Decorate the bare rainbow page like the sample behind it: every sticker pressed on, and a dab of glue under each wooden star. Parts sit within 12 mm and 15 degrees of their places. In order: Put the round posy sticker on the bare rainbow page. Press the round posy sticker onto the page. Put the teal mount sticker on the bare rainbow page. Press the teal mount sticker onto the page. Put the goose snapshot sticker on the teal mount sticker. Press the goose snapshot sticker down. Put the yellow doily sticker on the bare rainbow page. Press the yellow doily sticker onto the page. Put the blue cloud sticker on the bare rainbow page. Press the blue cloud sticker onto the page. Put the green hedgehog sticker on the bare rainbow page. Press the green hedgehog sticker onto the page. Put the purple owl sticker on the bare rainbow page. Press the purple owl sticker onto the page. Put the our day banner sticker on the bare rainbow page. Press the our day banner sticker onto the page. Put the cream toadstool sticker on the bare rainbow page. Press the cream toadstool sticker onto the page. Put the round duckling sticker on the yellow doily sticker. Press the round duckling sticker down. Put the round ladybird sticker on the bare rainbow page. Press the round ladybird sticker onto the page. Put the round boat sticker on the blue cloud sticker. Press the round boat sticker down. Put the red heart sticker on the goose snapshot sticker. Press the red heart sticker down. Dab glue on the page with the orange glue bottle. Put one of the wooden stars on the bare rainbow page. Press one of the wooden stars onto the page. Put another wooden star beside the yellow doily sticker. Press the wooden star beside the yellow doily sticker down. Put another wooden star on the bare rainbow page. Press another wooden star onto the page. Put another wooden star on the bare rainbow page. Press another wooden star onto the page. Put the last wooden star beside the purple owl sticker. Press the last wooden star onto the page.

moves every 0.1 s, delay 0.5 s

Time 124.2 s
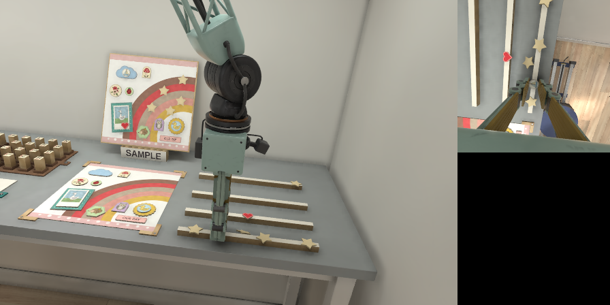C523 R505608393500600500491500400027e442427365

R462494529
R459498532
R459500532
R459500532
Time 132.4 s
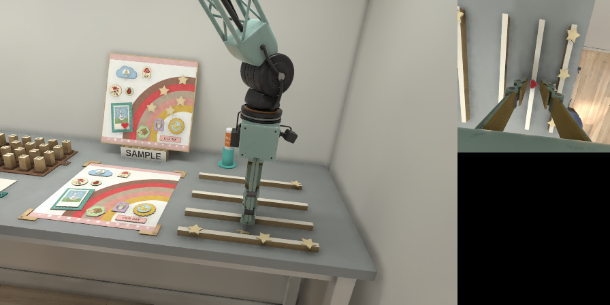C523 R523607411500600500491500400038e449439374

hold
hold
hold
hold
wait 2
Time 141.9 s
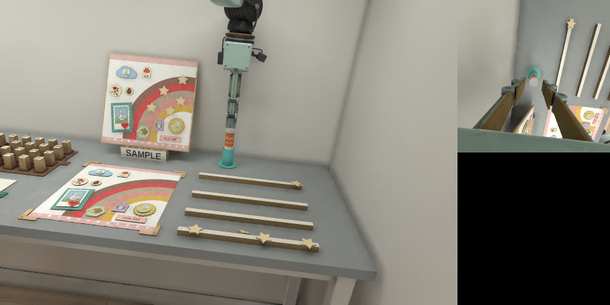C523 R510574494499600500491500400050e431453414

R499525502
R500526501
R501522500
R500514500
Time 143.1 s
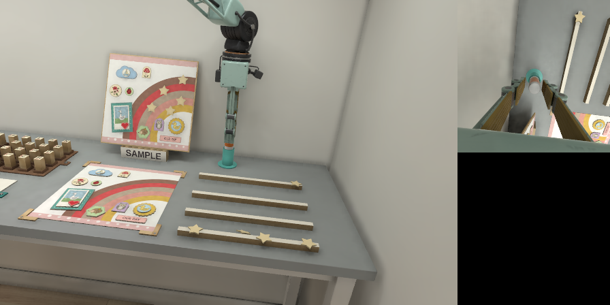C523 R510587495500600500491500400050e433458417

hold
hold
R500500500500500500495
hold
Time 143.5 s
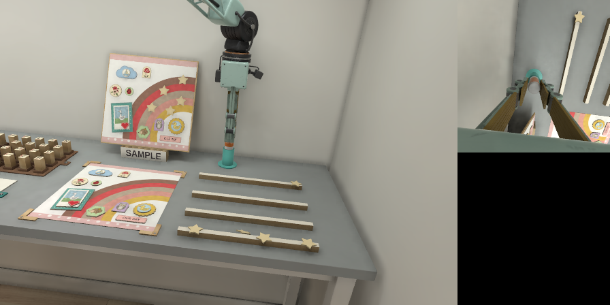C523 R510587494500600500491500400029e433458417

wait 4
R500493500
R500484500
R500472500
R500466500
R500465500
R499469499
R492482490
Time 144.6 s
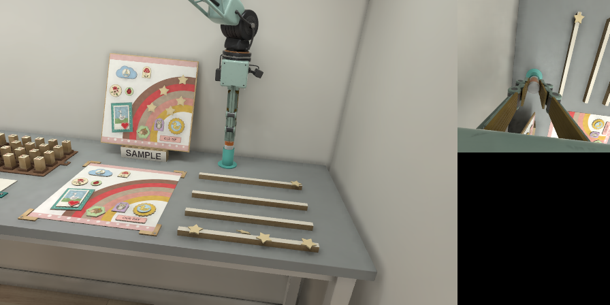C523 R510584494500600500491500400029e432456416

R485495480
R478500471
R472499465
R468500463
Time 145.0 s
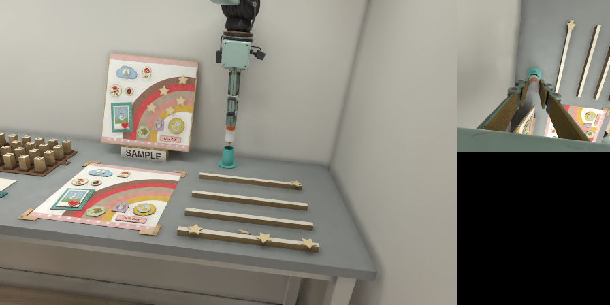C523 R510569494501600500491500400029e430451414

R467502465
R465504468
R464506470
R462509474
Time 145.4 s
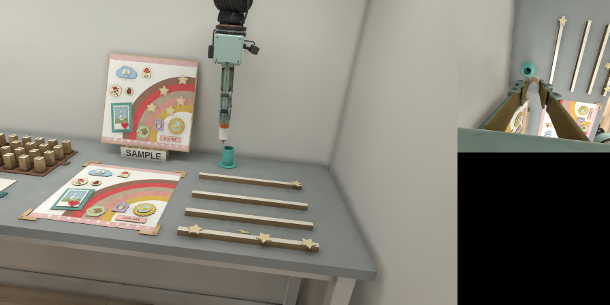C523 R501568482501600501491501400029e423436405

R460511478
R459514482
R460517485
R466522488
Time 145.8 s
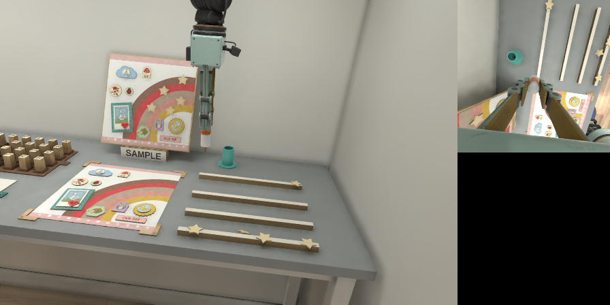C523 R487570467502600502491502400029e414422396

R473525491
R483523495
R492519498
R498515499
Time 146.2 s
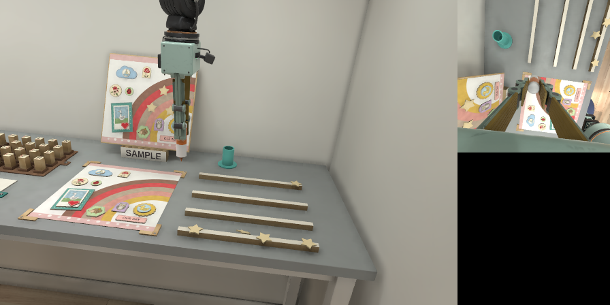C523 R469576458502600501491501400029e406415392

R500512500
R500506500
hold
R500495500
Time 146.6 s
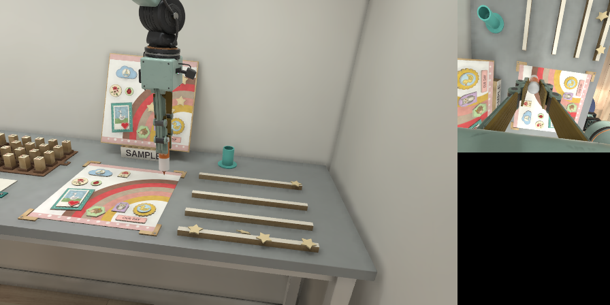C523 R461586455501600500491500400029e406416395

R498490498
R484487491
R470490484
R462498480
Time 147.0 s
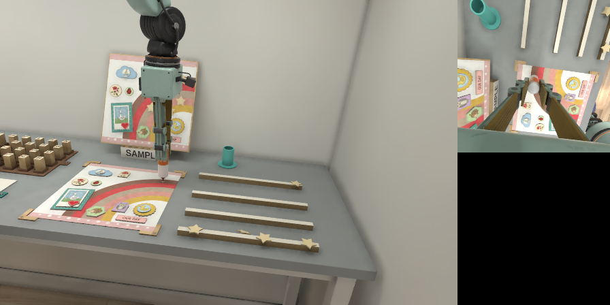C523 R461590455500600500491500400029e407418396

R464506481
R479511489
R494511496
R500508500
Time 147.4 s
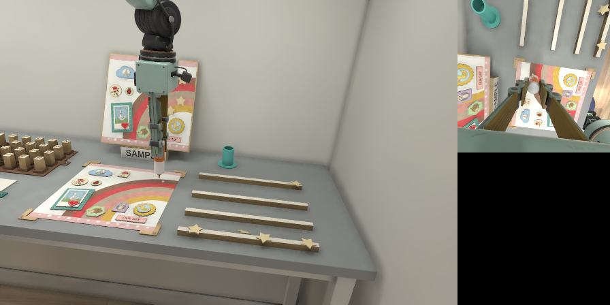C523 R455585451501600501491501400029e402412392

R500502500
R500495500
R499490498
R490488486
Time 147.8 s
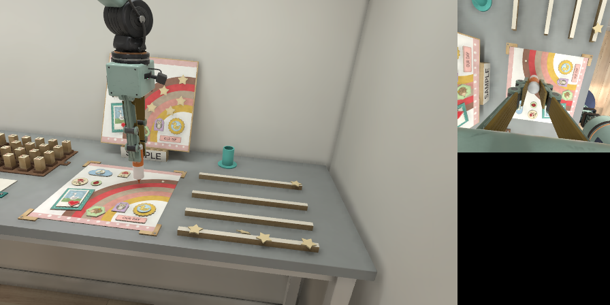C523 R445589446501600500491501400029e398410391

R480490474
R475497468
R476506469
R486512481
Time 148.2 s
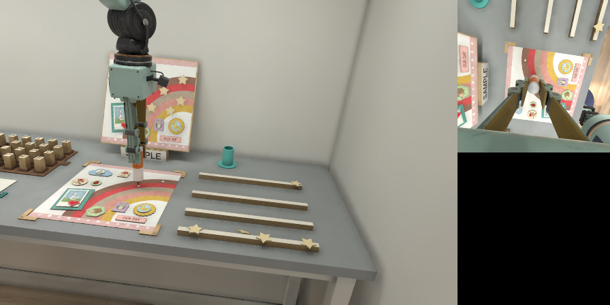C523 R445588445500600500491500400029e398409391

R496512494
hold
R500502501
hold
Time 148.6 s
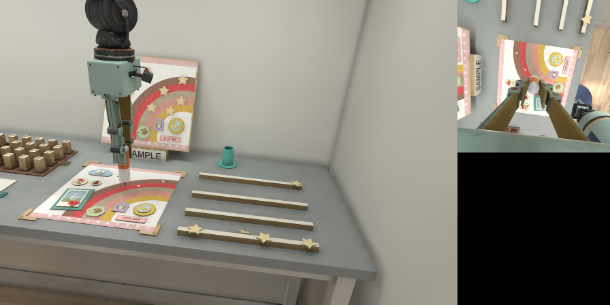C523 R436586433502600502491502400029e392403383

hold
R500495500
R503490499
R516488496
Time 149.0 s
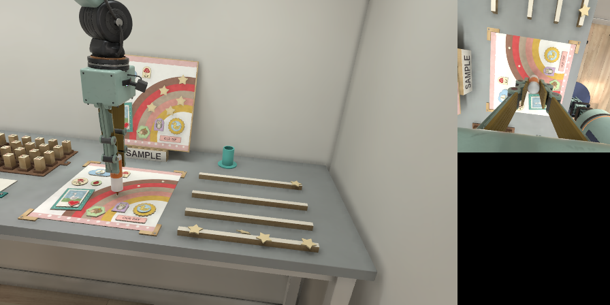C523 R435590431500600500491500400029e394404385

R530491494
R537498493
R535506494
R521511496
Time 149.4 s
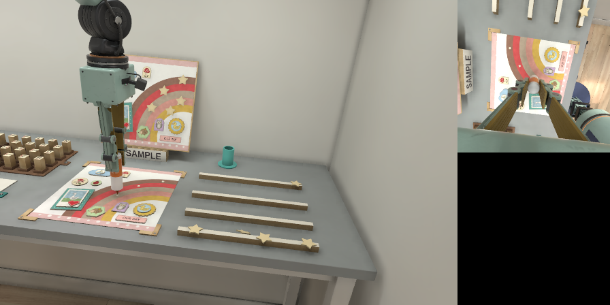C523 R435587431501600500491500400029e393403384

R506511498
R500507500
hold
R499495500
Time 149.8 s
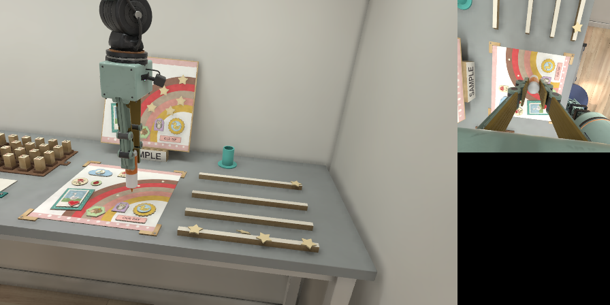C523 R449586429499600500491500400029e401406381

R501490501
R508488507
R517491515
R521499519
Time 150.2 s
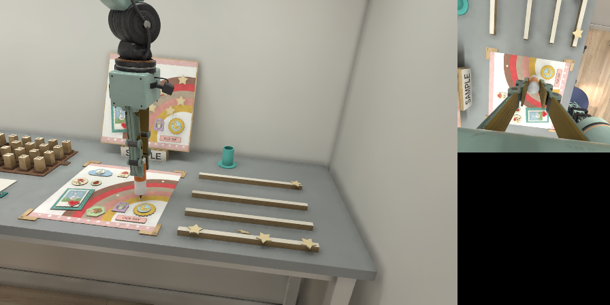C523 R451590429500600500491500400029e403407383

R520507518
R513511511
R504511504
R500507500
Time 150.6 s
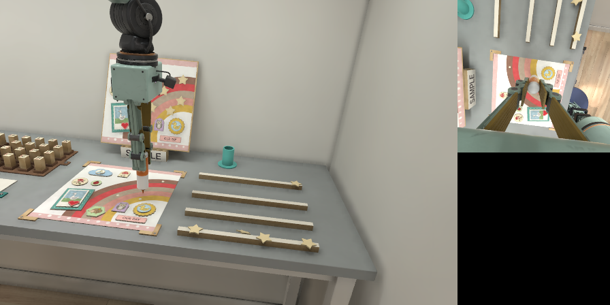C523 R454585432500600500491500400029e402407382

R499502499
R500494500
R500488500
R502480502
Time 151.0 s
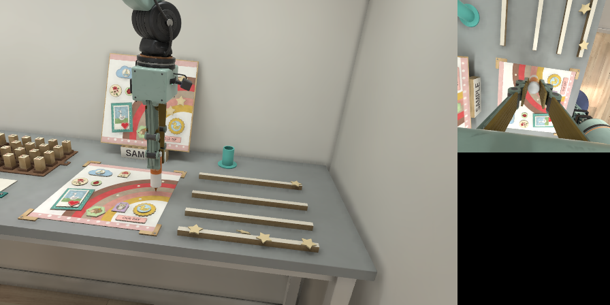C523 R460589437500600499491499400029e407412387

R507474506
R516471514
R525473523
R531479529
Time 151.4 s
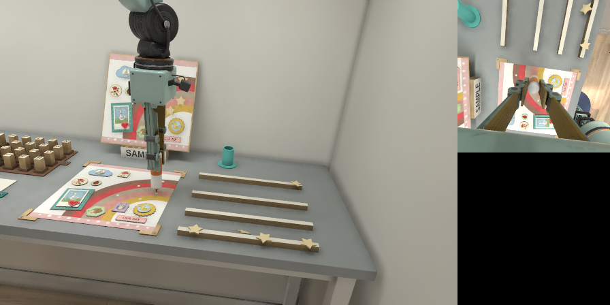C523 R460587437500600500491500400029e406411386

R535485532
R536491533
R536493534
R536495535
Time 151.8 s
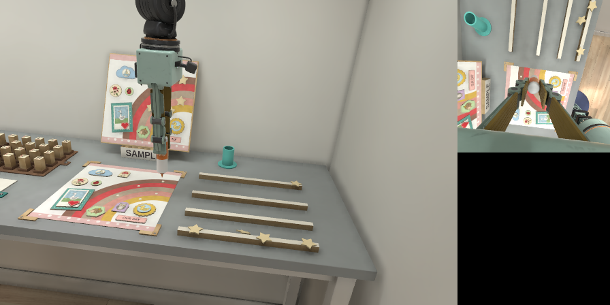C523 R466575443500600500491500400029e404409384

R535496536
R534497537
R533498538
R532500539
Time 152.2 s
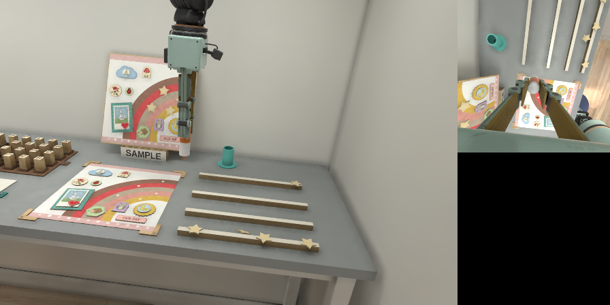C523 R481570458499600499491499400029e412418392

R530502539
R528504537
R525505533
R519508525
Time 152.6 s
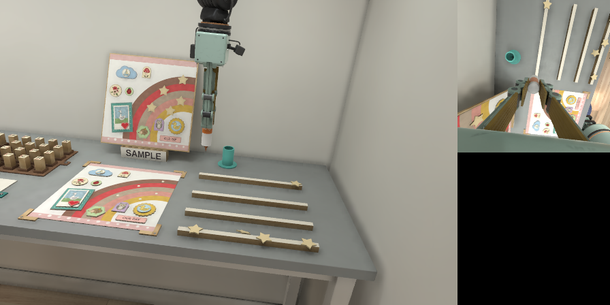C523 R495567474499600499491498400029e421431401

R512511517
R506517508
R502521503
R500517500
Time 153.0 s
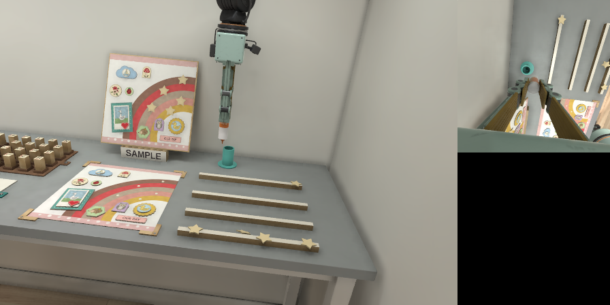C523 R507568490499600498491498400029e429447412

R500508500
hold
hold
hold
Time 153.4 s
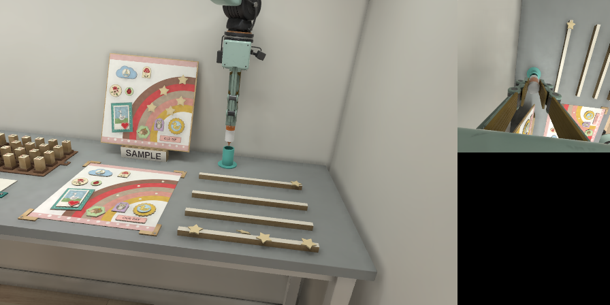C523 R510575495500600500491500400029e431454415

R499501499
R499503499
R500506499
R500509500
R500513500
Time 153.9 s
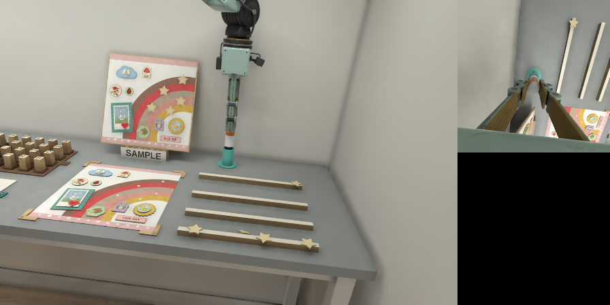C523 R510577495500600500491500400029e431454415

R500516500
R500516500
R500512500
R500506500
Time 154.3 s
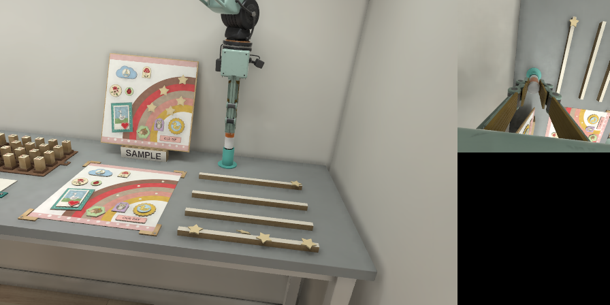C523 R510580494500600500491500400029e432455415

hold
hold
R500500500500500500517
hold
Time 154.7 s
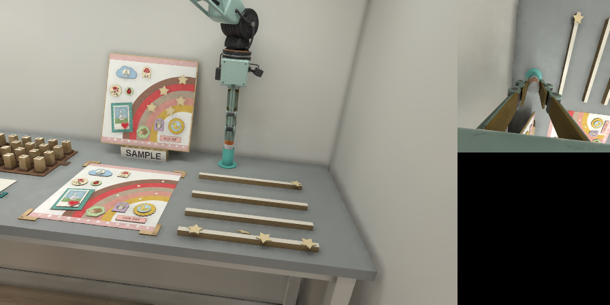C523 R510586494500600500491500400029e433457417

hold
hold
R500497500
R500486500
R500474500
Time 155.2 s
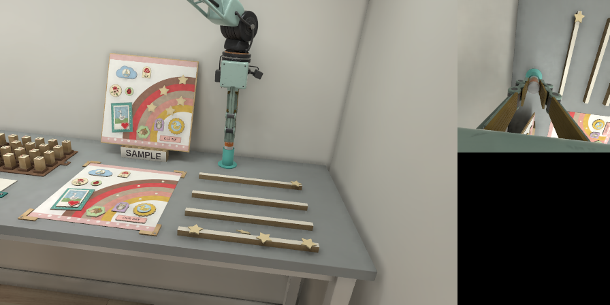C523 R510587494500600500491500400037e433458417

R500467499
R502470498
R512482491500502501500
R525493483500504501500
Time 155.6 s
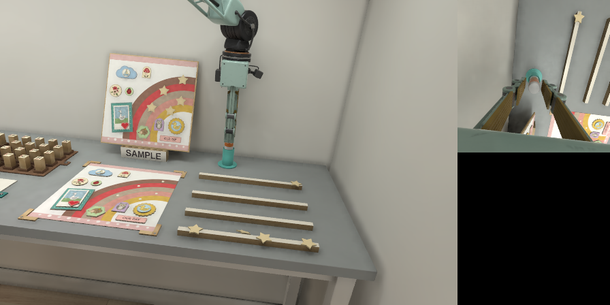C523 R510584494500600500491500400046e432457416

R536502476500505501500
R540503473500505500500
R542508471500506500500
R541514472500506500500
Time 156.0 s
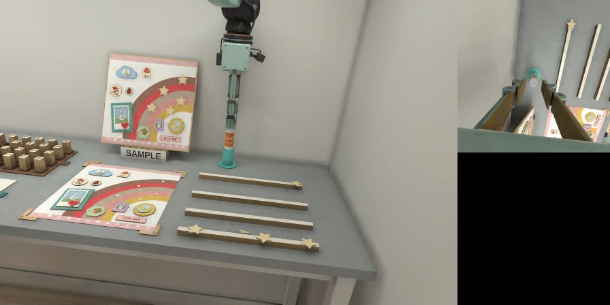C523 R512572493501600500490500400046e432452413

R540520473500506499500
R538524474500506499500
R537526474500506499500
R537528474500506499500
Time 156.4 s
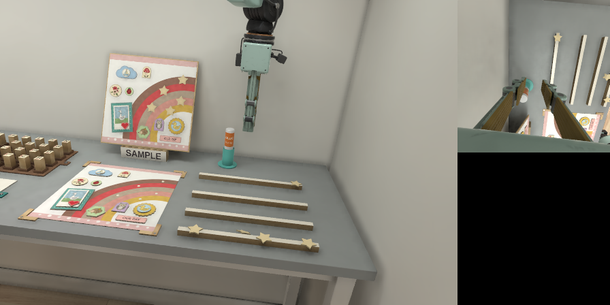C523 R529573482499600500482500402046e442459408

R536528475500506498500
R534530477500505498500
R525529483499504498500
R516527489499504499500
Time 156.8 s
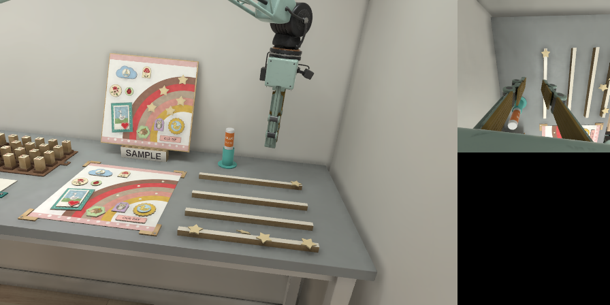C523 R546583471499600500473500404046e454472403

R509521495
R506515498
R501507500
hold
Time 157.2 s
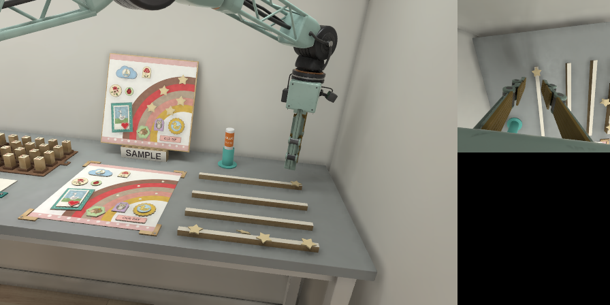C523 R561596461499600500466500406046e464487399

hold
R500500501
hold
hold
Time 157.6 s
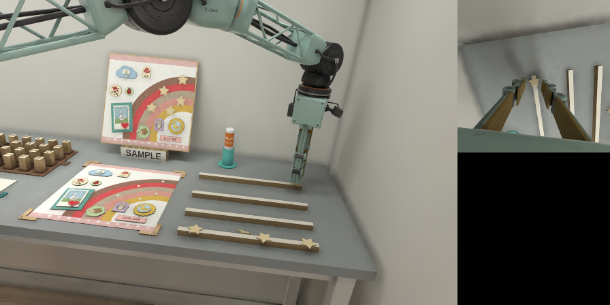C523 R564602460499600500464499407046e466493399

R501508500
R501515500
R501514500
R500505500
R500500500
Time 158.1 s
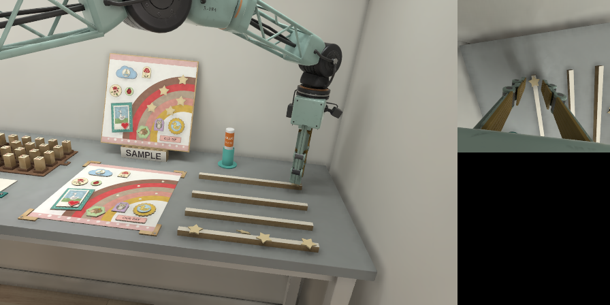C523 R563602460500600500464500407046e466492399

hold
hold
R500500500501500499483
hold
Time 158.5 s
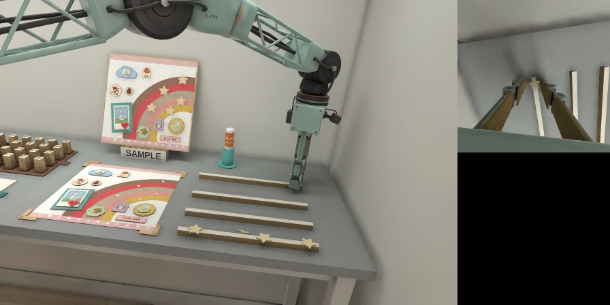C523 R564607460499600500464499407046e467495399

R500499500500500500500
hold
hold
hold
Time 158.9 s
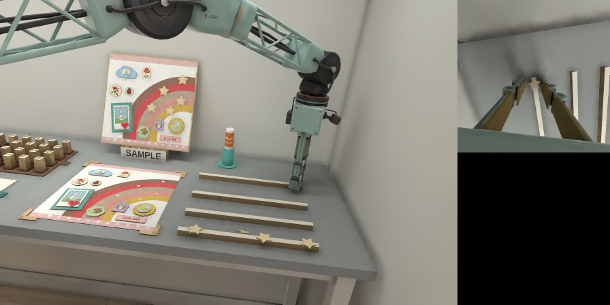C523 R564607460500600500464500407046e466494399

R500501500500500500494
hold
hold
R500492500
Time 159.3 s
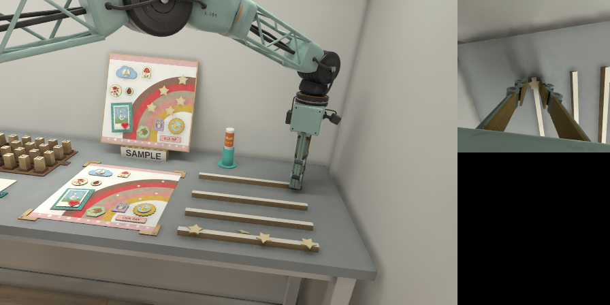C523 R564607460500600500464500407033e466494399

R498483500
R488479500500499500500
R476483500500498500500
R463488500499497500500
R454493499499496501500
R450498499499496501500
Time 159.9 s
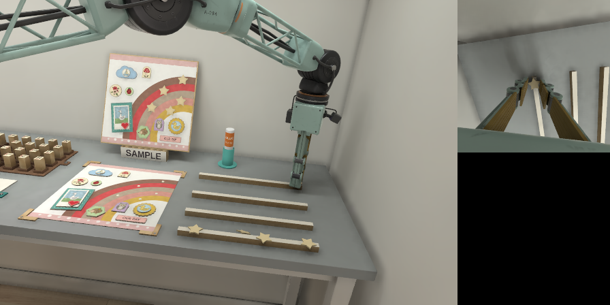C523 R563603460500600500464500407033e466491399

R449498499499496502500
R449498499499496502500
R449499499499497502500
R448499500499497502500
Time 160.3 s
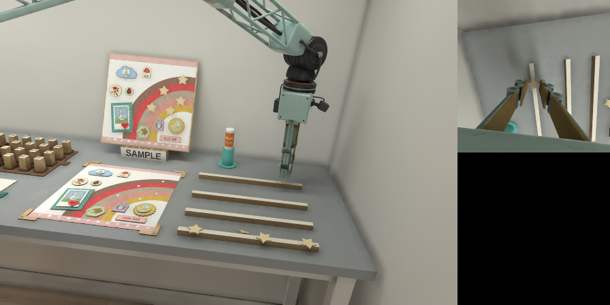C523 R549599459501600501468501405033e456470398

R449500500499496502500
R450500500499496503500
R450500499499496503500
R450500499499496502500
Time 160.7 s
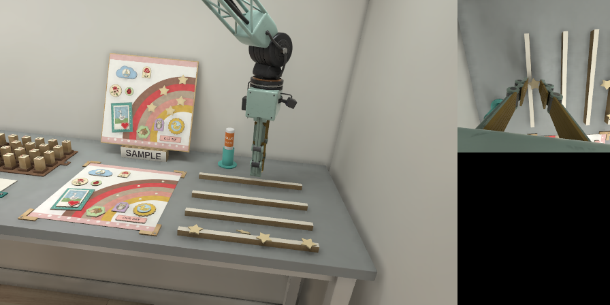C523 R526598458502600501473501404033e444451398

R449500500500496502500
R449499500500496502500
R449500500499496502500
R450502500499496502500
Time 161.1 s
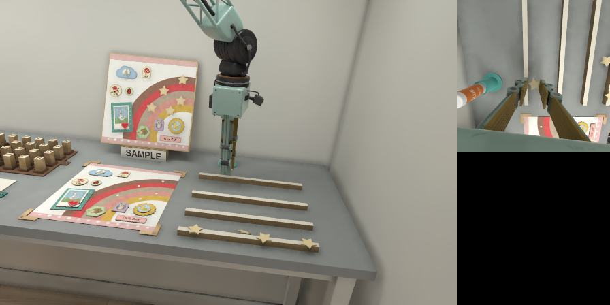C523 R503598457502600500479501402033e432439398

R451506500499497502500
R460513500499497502500
R471521500499497502500
R484522500
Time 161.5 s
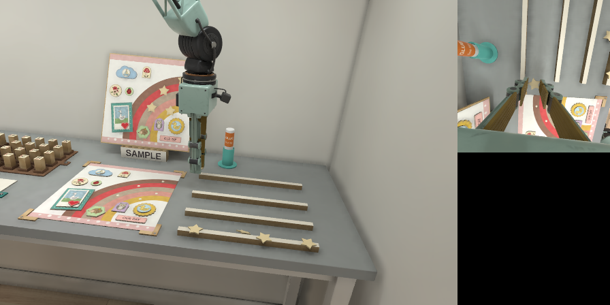C523 R481598456502600501485501401033e420429399

R494517500500499502500
R499511500
R500507500501499500510
R500503500501500500508
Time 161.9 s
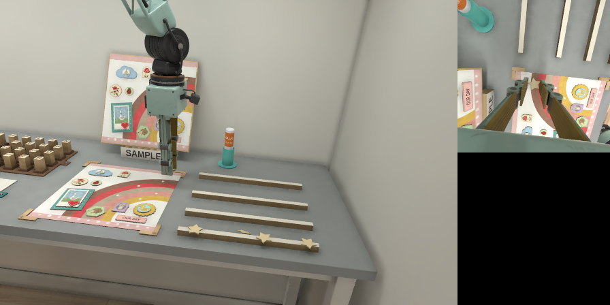C523 R463604455502600500490500400033e413426403

hold
R501500500500500500500
hold
hold
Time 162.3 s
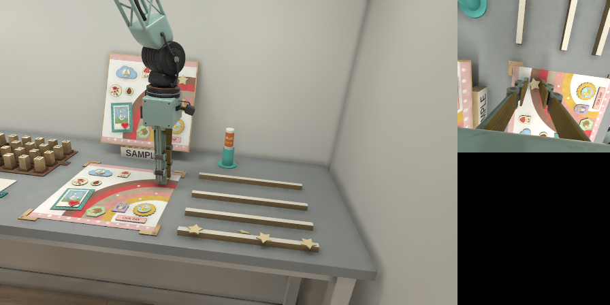C523 R461610455500600500491500400033e415429405

hold
R500497500
R500494500500500500472
hold
hold
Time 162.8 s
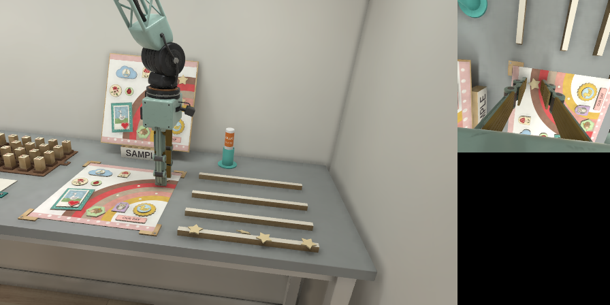C523 R461610455500600500491500400041e415429405

R500500500
hold
hold
R500501500
R500507500
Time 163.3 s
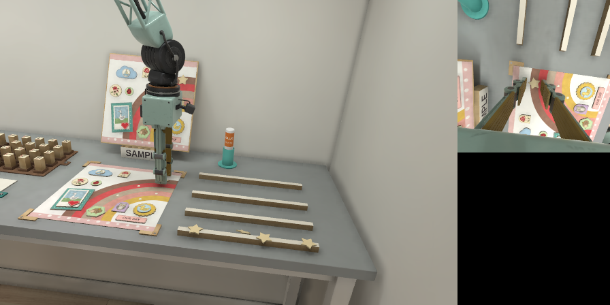C523 R461608455500600500491500400032e414428404

R500511500
R500509500
hold
hold
